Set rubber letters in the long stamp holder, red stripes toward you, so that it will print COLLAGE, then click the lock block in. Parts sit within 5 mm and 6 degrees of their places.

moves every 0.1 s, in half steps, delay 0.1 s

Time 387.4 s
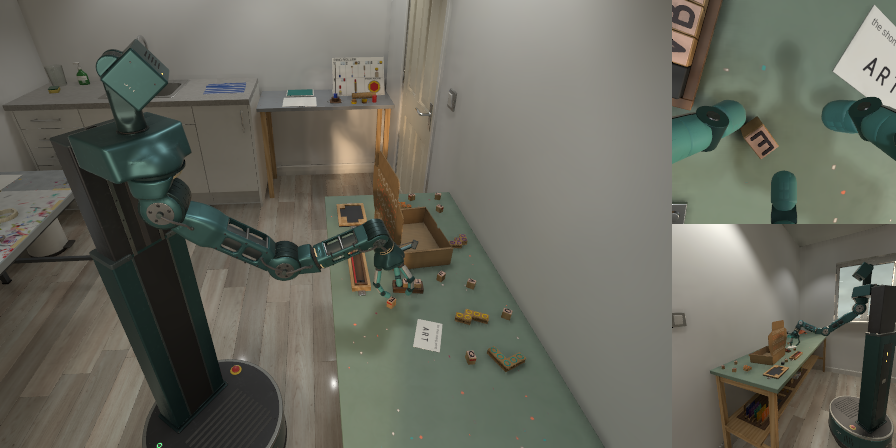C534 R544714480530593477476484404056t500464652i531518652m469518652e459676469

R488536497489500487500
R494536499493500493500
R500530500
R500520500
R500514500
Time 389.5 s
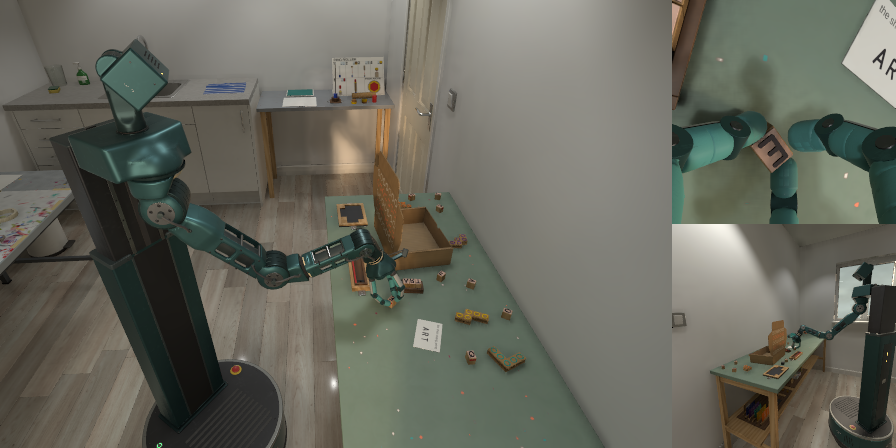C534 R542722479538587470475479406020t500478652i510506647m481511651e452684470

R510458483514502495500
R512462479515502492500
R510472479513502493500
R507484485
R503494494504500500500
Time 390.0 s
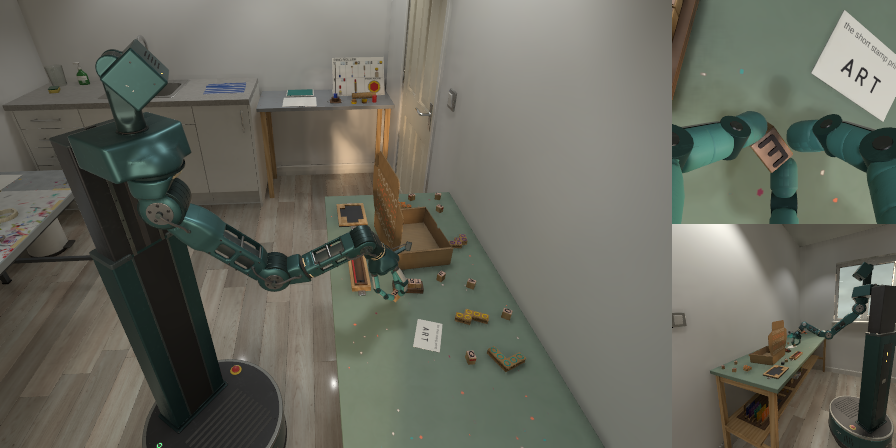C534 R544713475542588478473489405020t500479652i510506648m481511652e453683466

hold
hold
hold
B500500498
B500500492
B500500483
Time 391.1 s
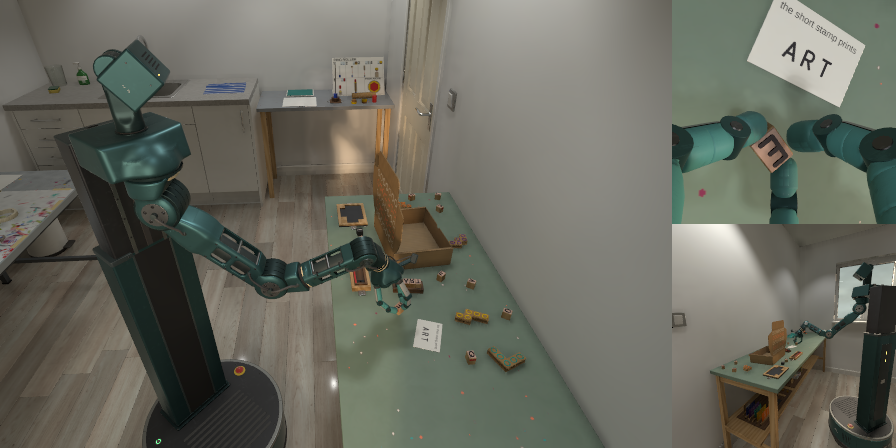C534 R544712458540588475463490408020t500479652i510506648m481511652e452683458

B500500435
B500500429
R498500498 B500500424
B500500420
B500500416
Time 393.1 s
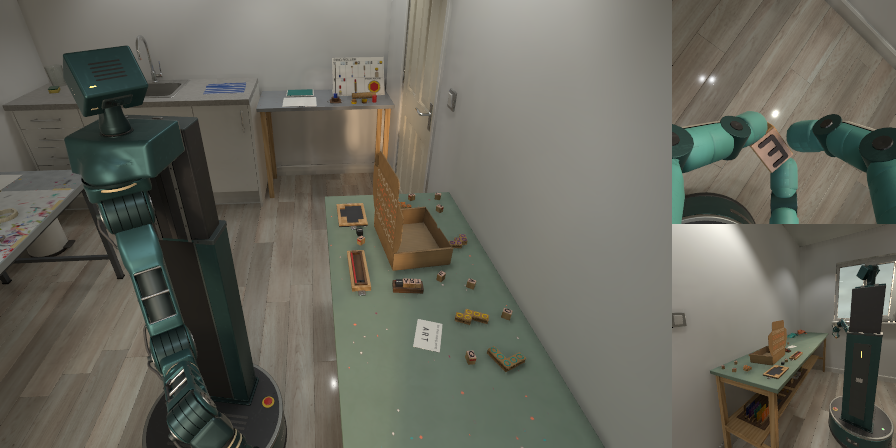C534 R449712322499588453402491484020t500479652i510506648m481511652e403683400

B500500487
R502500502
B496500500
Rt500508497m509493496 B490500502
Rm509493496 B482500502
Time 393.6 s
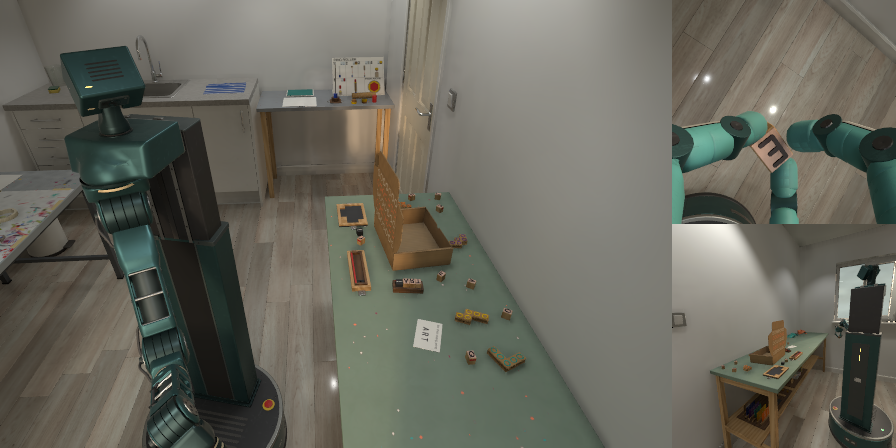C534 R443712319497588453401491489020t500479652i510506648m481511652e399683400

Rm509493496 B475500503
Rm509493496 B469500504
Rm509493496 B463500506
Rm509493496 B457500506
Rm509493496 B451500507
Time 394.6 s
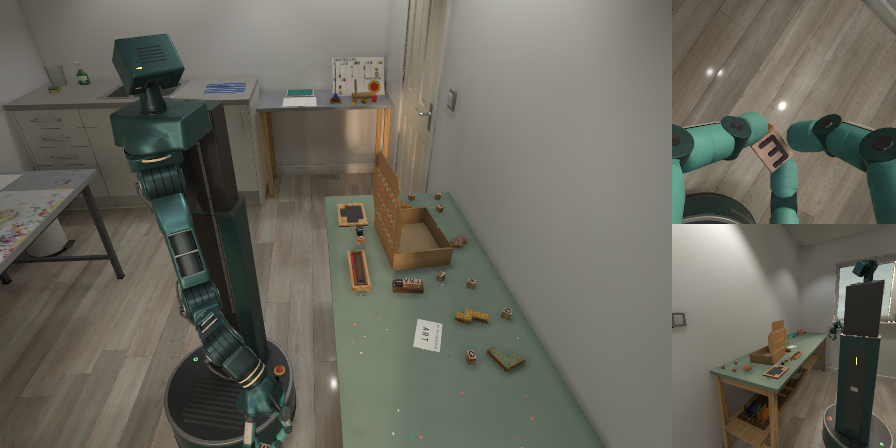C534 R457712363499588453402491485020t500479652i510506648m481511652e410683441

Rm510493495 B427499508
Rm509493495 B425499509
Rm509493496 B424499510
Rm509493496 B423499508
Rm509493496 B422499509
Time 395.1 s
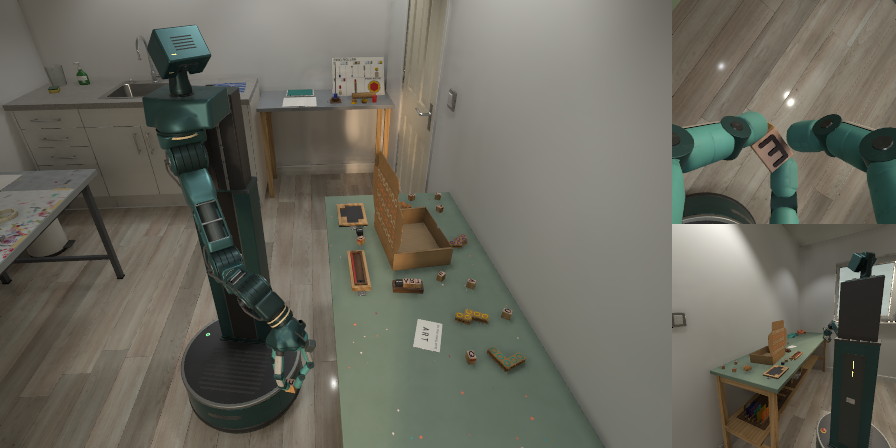C534 R467712402500588453402491482020t500479652i510506648m481511652e418683479

Rm509493495 B422499509
Rm509493495 B424499509
Rm509493495 B426499509
Rm509493496 B428499508
Rm509493496 B431500508
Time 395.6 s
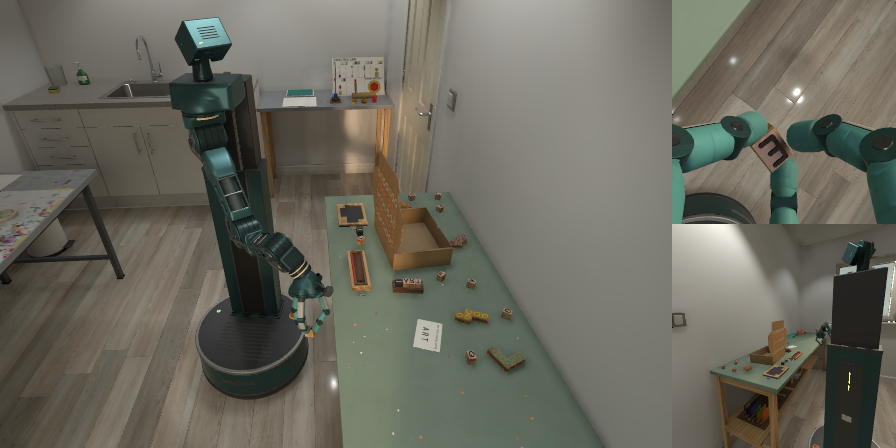C534 R477712444502588453403491479020t500479652i510506648m481511652e425683520

Rm509493496 B433500507
Rm509493496 B437500508
Rm509493496 B442499509
Rm509493496 B447500508
Rm509493495 B452500505
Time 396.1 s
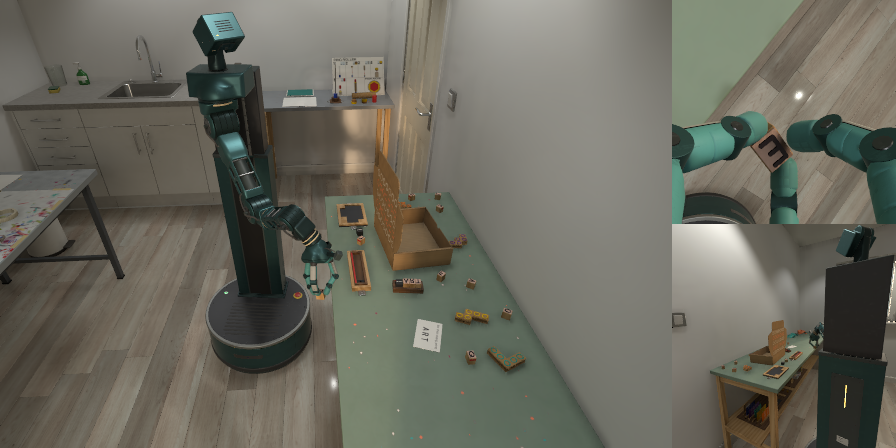C534 R484712480503588453403491476020t500479652i510506648m481511652e430683554

Rm509493495 B457500504
Rm509493495 B463500505
Rm509493496 B470500504
Rm509493496 B477500503
Rm509493496 B483500503
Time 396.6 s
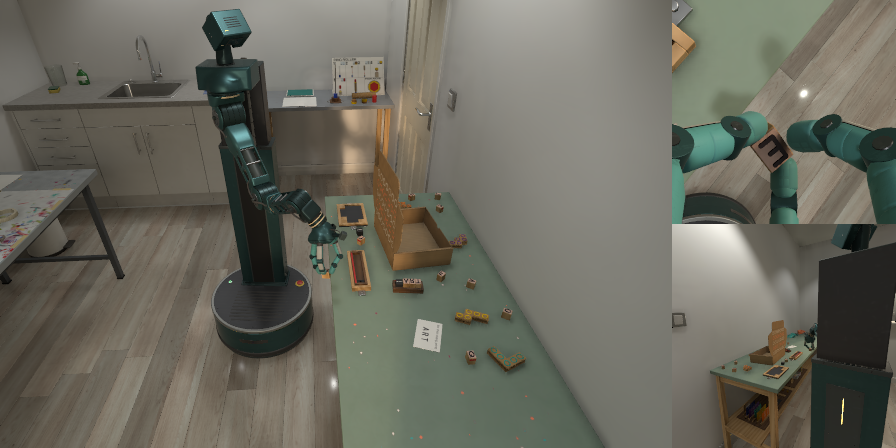C534 R488712503504588453404491474020t500479652i510506648m481511652e433683576

Rm509493496 B489500502
Rm509493496
Rm509493496
Rm509493495
Rm509493495
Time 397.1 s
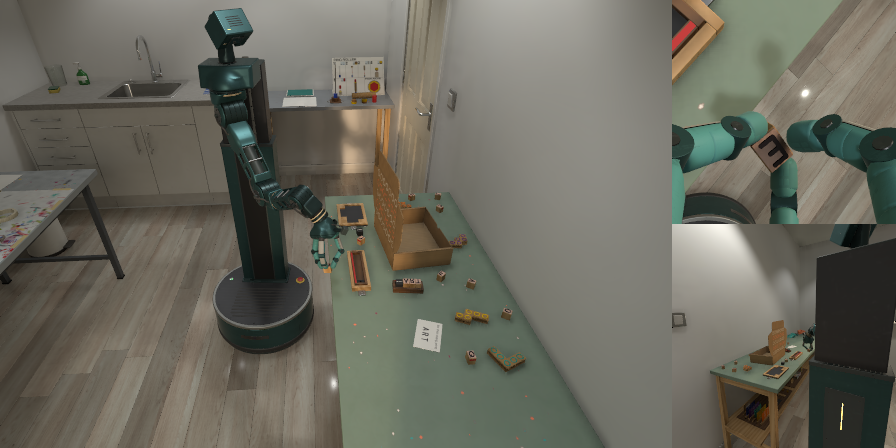C534 R489712508504588453404491474020t500479652i510506648m481511652e433683581

Rm509493495
Rm509493496
Rm509493496
Rm509493496
Rm509493496
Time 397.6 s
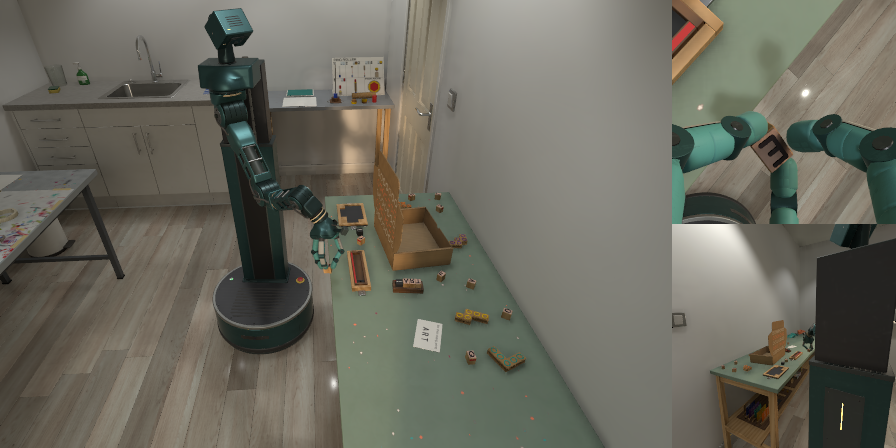C534 R489712508504588453404491474020t500479652i510506648m481511652e433683581

Rm509493496
Rm509493496
R507498507500498500500m509493495
R516494516m509493495
R529490531500494498500m509493495
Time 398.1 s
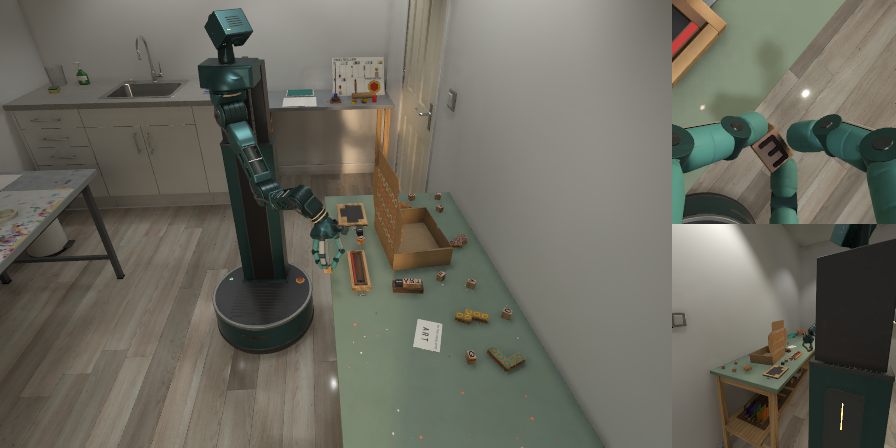C534 R490712509505588453404491473020t500479652i510506648m481511652e433683581

R541484546498490496500m509493496
R550478557498486496500m509493496
R559474566498486496500m509493496
R564476570497484494500m509493496
R564480572497484494500m509493496
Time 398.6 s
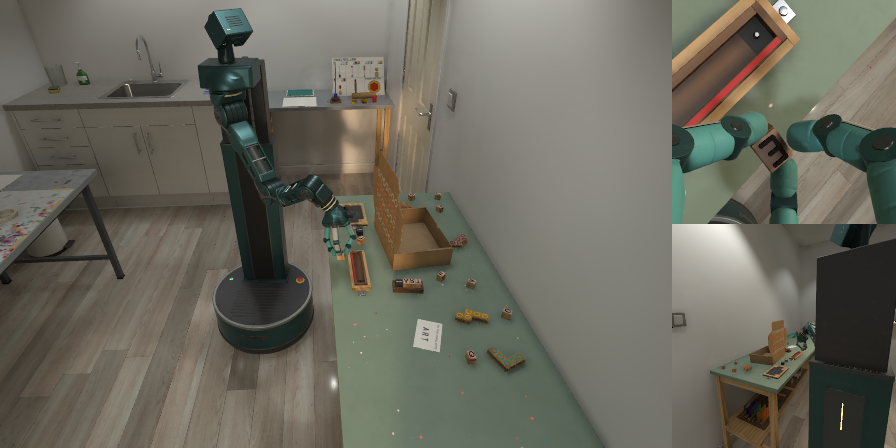C534 R502707522512587452407493464020t500479652i510506648m481511652e438684586

R559490566497484494500m509493496
R552500557498486496500m509493495
R538510540498490496500m509493495
R525514526500492498500m509493495
R511514513m509493496
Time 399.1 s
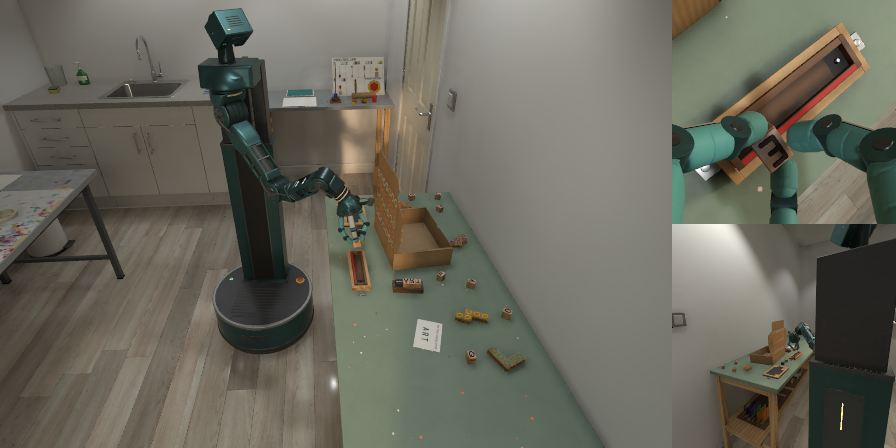C534 R515706536521585452412495453020t500479652i510506648m481511652e442686593

Rm509493496
Rm509493496
Rm509493496
R498500500m509493496
R494510503m509493496
R490524505502498498500m509493496
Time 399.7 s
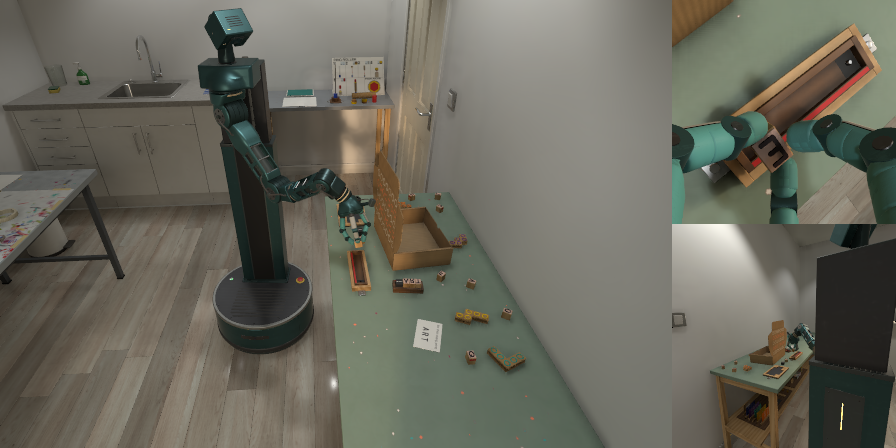C534 R516707537522585453412496452020t500479652i510506648m481511652e442686594

R490530505502496498500m509493495
R494528503m509493495
R498528500m509493495
R500526500m509493496
R500522500m509493496
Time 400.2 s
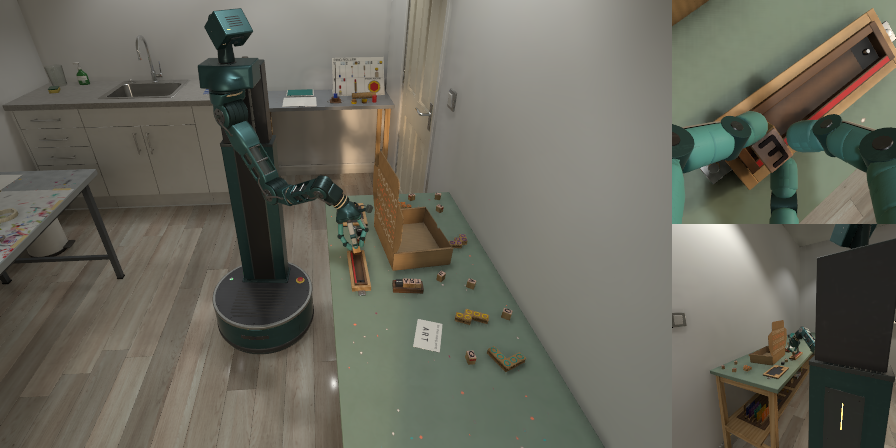C534 R515715538523586454413497451020t500479652i510506648m481511652e439689595

R500518500m509493496
R500512500m509493496
R500506500m509493496
R498502500502500502500m509493496
R496502500503500506500m509493496
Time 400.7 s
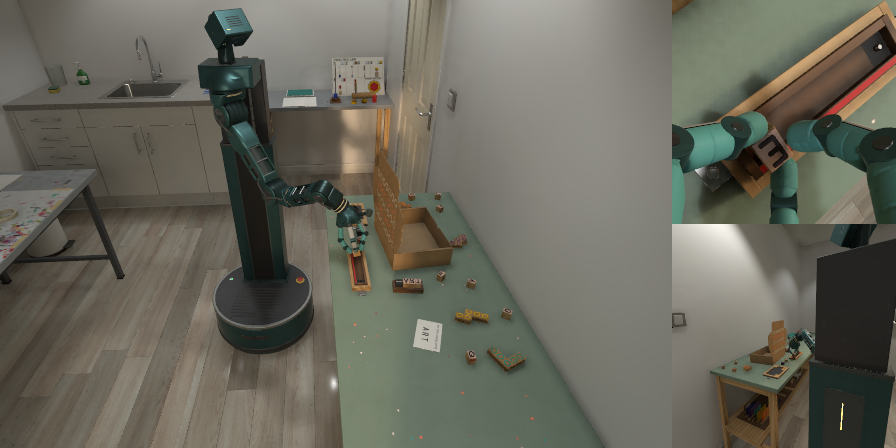C534 R515718538523586454413497451020t500479652i510506648m481511652e438690596

R500500498501500512500m509493495
R504502498502500520500m509493495
R508504499504500524500m509493495
R508506501506500523500m509493496
R506506503506500515500m509493496
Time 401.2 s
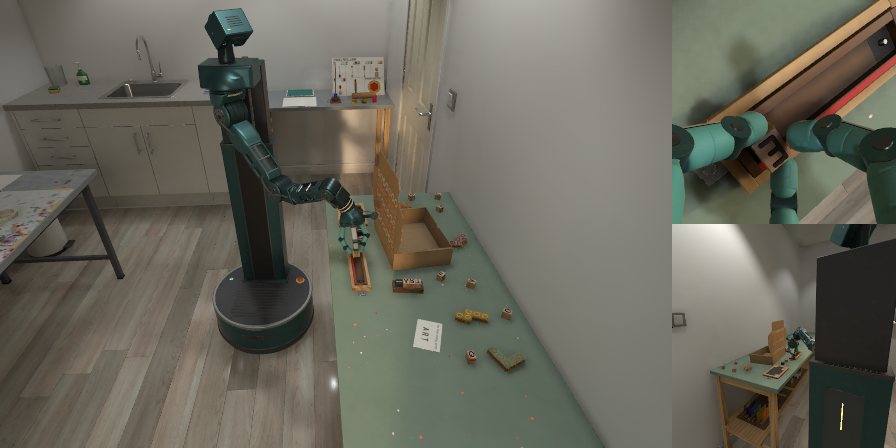C534 R515719538511589456414486450020t500479652i510506648m481511652e443685594

R502504504503500508500m509493496
R500504504498500502500m509493496
R501504506494500499500m509493496
Rm509493496
Rm509493495
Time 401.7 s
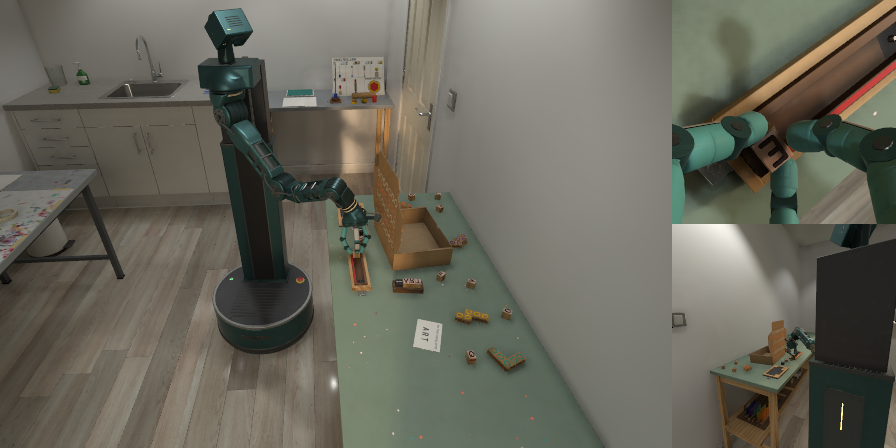C534 R516721539506590456415481451020t500479652i510506648m481511652e447683593

Rm509493495
Rm509493495
Rt500507497m508493496
Rt500503499m504497499
Rt500499500m500500501
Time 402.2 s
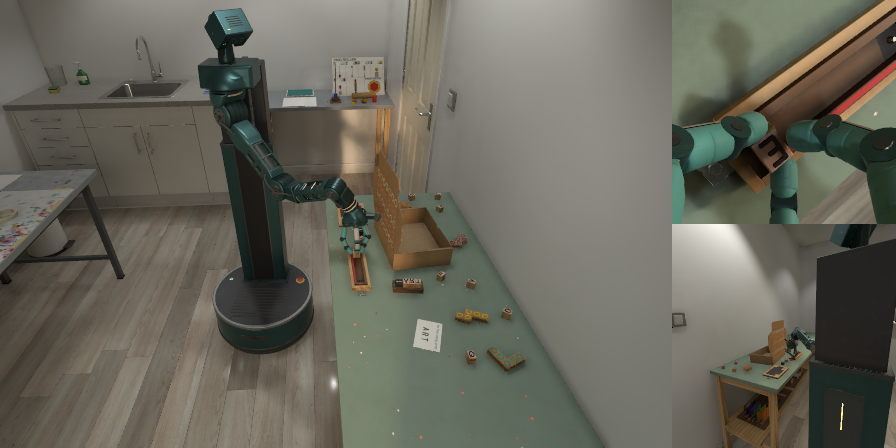C534 R516721539506589456415482451020t500479652i510506648m481511652e446683594

Rt500499500i501501500m499500500
Rt500498500i502501500m499501499
Rt500498500i503502500m498501499
Rt500496500i504502501m497502500
Rm497502500
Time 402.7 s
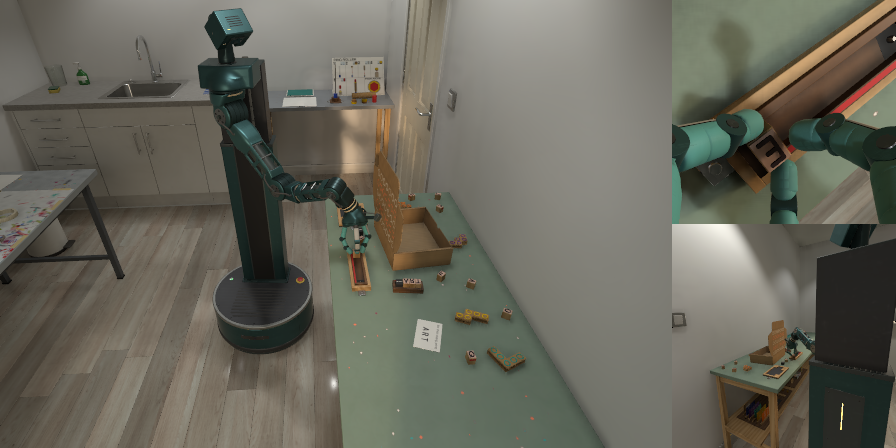C534 R516720539506589456415482451025t500476652i512507648m478513652e446683594

Ri507504502m498501500
Ri508505503
Ri508505503
Ri506503502
hold
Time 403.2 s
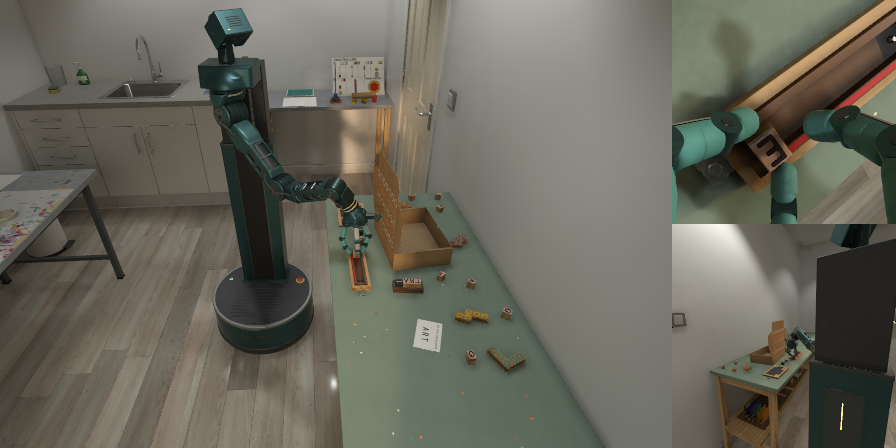C534 R516720539506589456415482451036t500473652i521512651m476514652e446683594

Ri502501501m500500501
Rt500499500
Rt500498500i502501500m499501500
R500492500t500493500i507504500m493504500
R500482500t500492500i508504500m490506500
R498466502500504498500m493504500
R494454505500508498500m497502500
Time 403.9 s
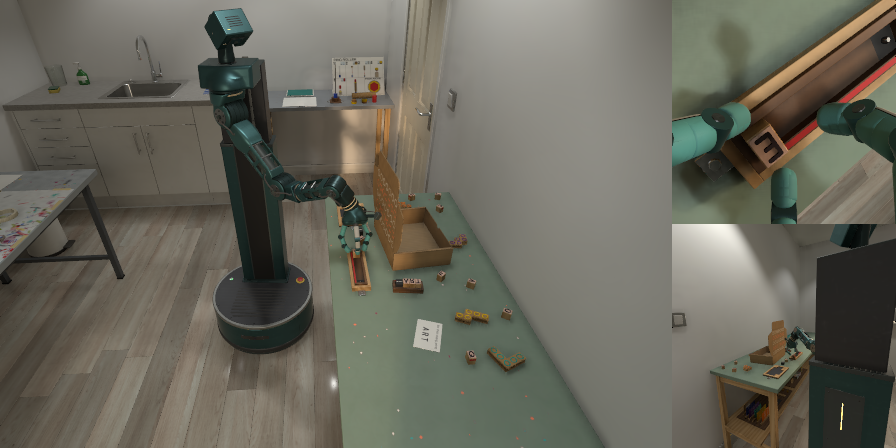C534 R516718539506589456415482451052t500466652i529517652m469518652e447683594

R484454516503518494500
R469464527505528489500
R456480539505534487500m501500500
R448488546505536485500
R443496552505538485500
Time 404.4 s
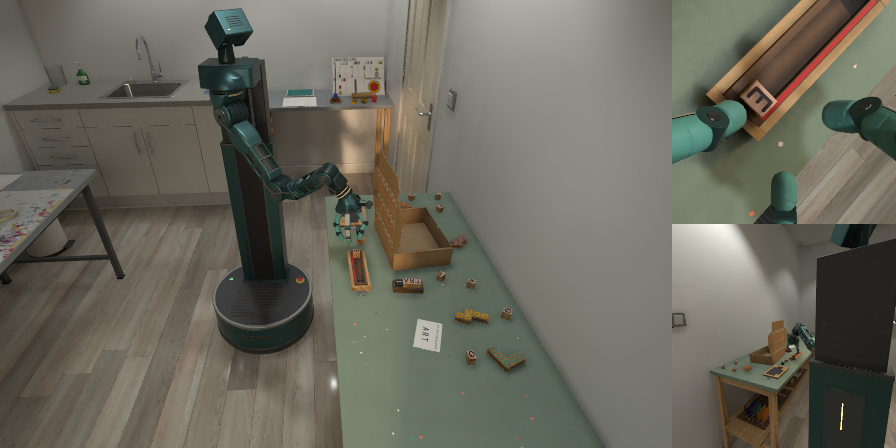C534 R509709545505590457405490469056t500464652i531518652m468518652e444687597

R439500555507536487500
R435504555507536487500
R433504555505536487500
R430504560505536487500
R426502562507536487500
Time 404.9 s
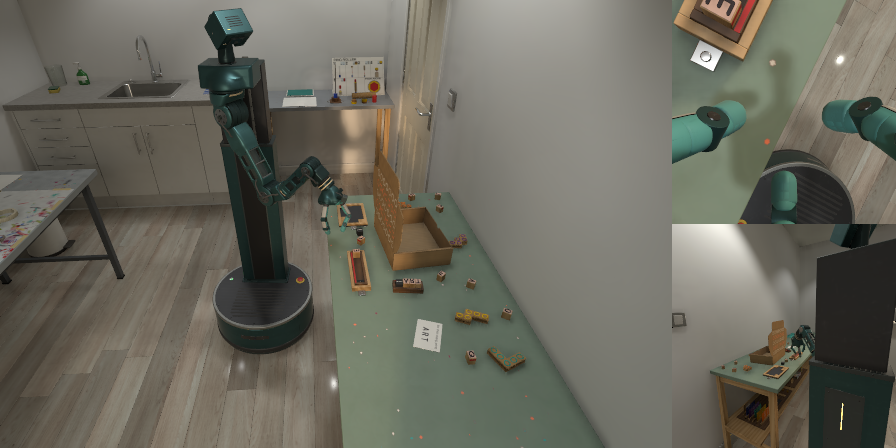C534 R493709560503592460400504501056t500464652i531518652m469518652e431698609

R430500560505534487500
R439498551505530489500
R452498539503522494500
R465498528504514496500
R480498516502508498500
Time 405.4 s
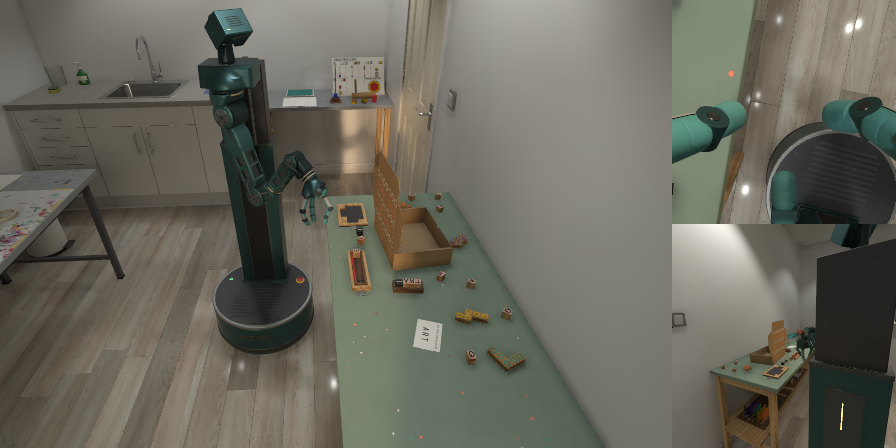C534 R477709573503593463404513526056t500464652i531518652m469518652e418705619

R493498507
hold
hold
hold
B501500503
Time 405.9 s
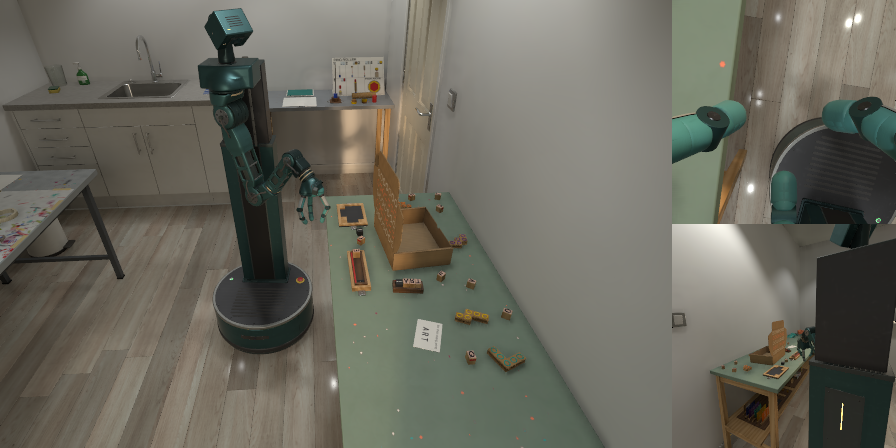C534 R475709574503593464405514529056t500464652i531518652m469518652e416705621

B502500509
B503500518
B505500528
B507500537
B509500545
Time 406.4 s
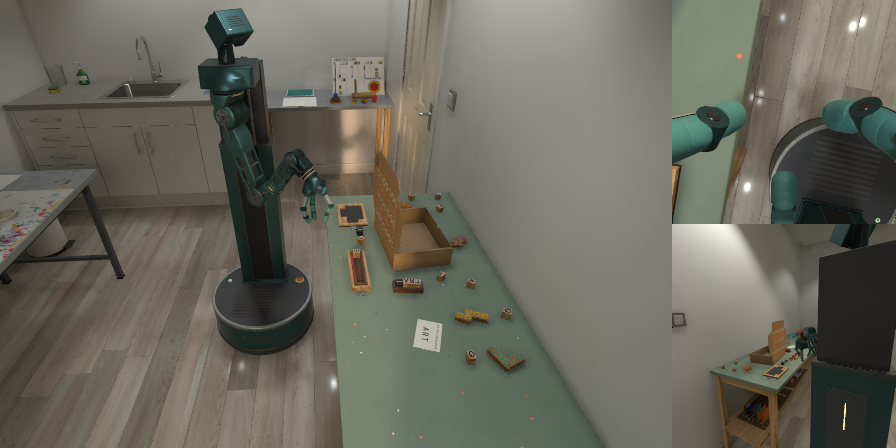C534 R480709577505593464404514523056t500464652i531518652m469518652e418705620

R500500500 B510500552
B511501559
R502500502 B512501565
B513501570
B514501575
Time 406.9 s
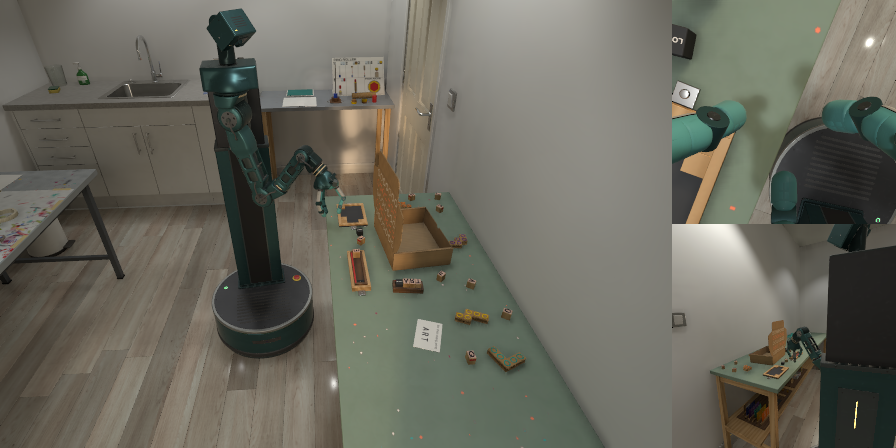C534 R493709590512593465401514503056t500464652i531518652m469518652e423705619

B515501580
B516501583
B517501586
B517501588
B516502588
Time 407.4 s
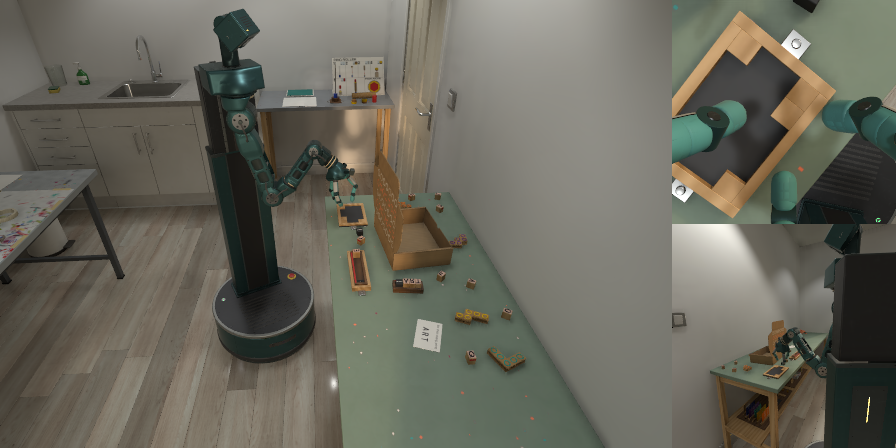C534 R507709611521593470404514474056t500464652i531518652m469518652e432705619

B516502587
B516502585
B516501582
B515501579
B515501576
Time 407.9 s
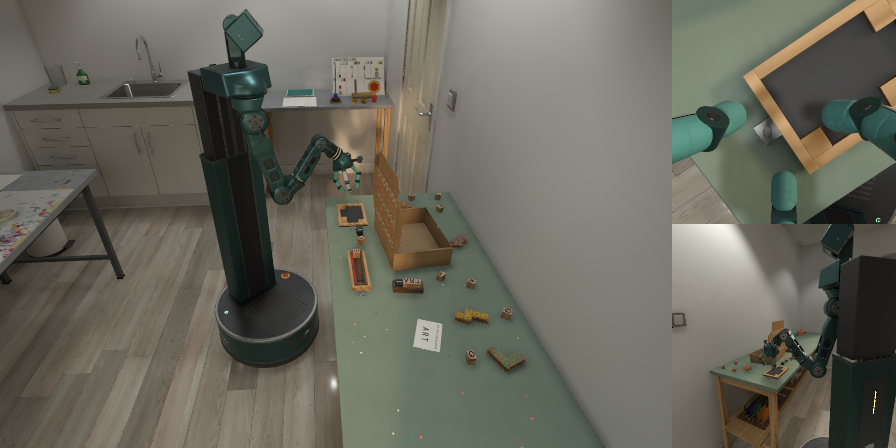C534 R515709637529593478416514447056t500464652i531518652m469518652e440705622

B514501572
B512501566
B511501559
B510501552
B508501543
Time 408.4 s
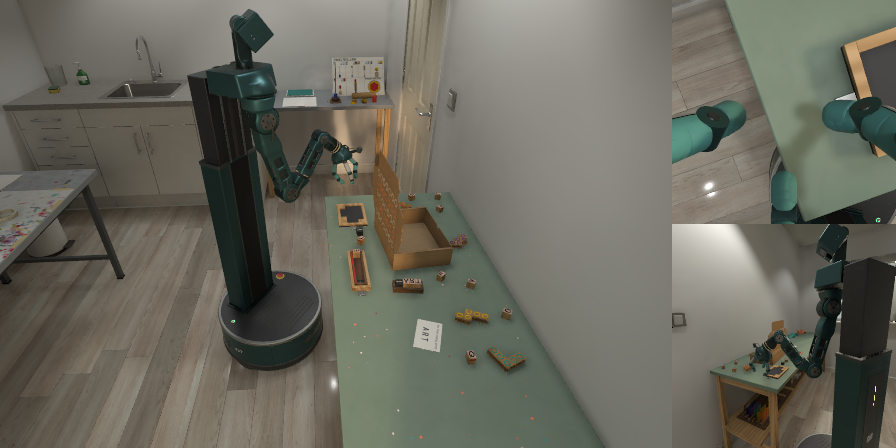C534 R515709659534593486432514428056t500464652i531518652m469518652e446705627

R500500498 B506501535
B505501527
B504501519
B502501510
R502500498
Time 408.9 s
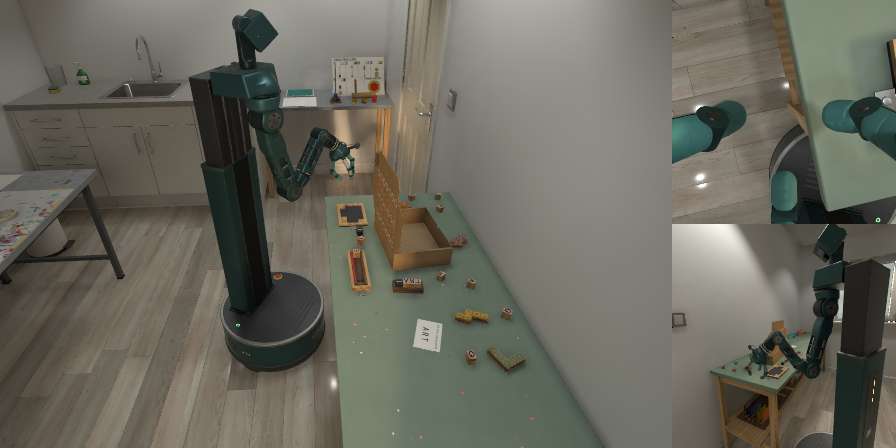C534 R513709668535593489440514422056t500464652i531518652m469518652e449705629

hold
hold
R502500500 B500500500
R516502496498500500500
R534502494496500500500
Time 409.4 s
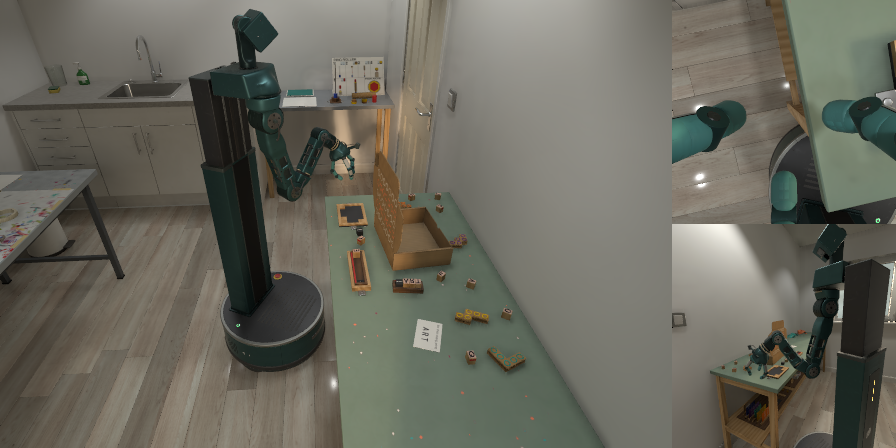C534 R513709668535593489440514421056t500464652i531518652m469518652e449705629

R555504488490500503500
R573504482486500505500
R590504479485500506500
R602502475484498504500
R606498475484498504500
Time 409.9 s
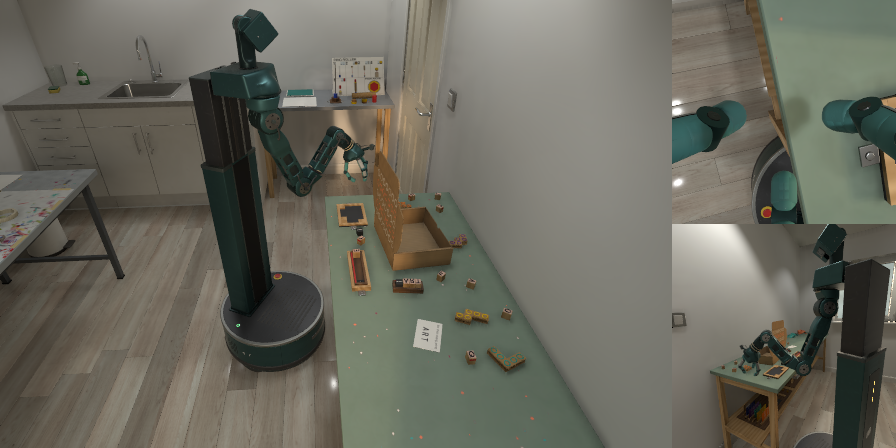C534 R531710663531593480439503420056t500464652i531518652m469518652e459702633

R608496475484500504500
R606496477484500504500
R608496479486498503500
R609496481488498501500
R609498481488500501500
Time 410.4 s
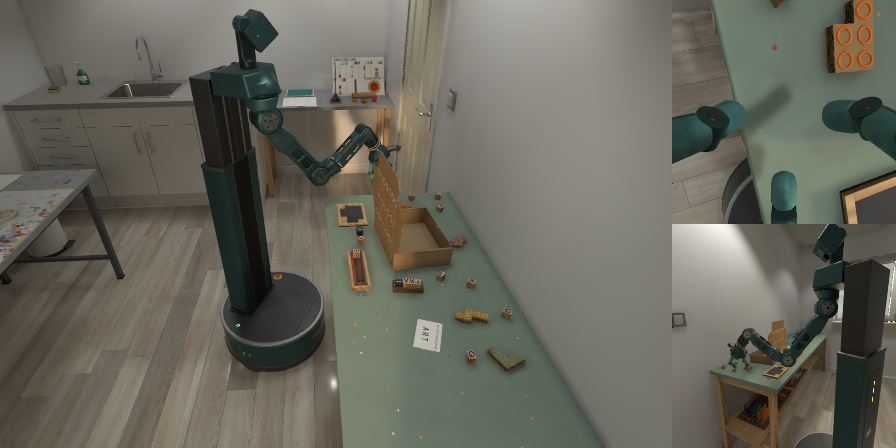C534 R558709657527590467440489420056t500464652i531518652m469518652e479691637

R609498481488500501500
R607500481488500501500
R597502486490498501500
R581506489492498501500
R559506492
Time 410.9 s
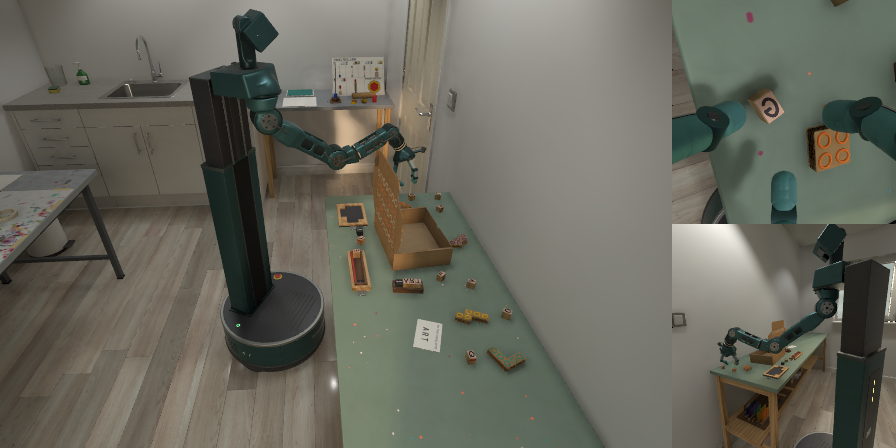C534 R585709651525587458441479422056t500464652i531518652m469518652e498673639

R538508494498500498500
R518506498
hold
R500500502500498500500
hold
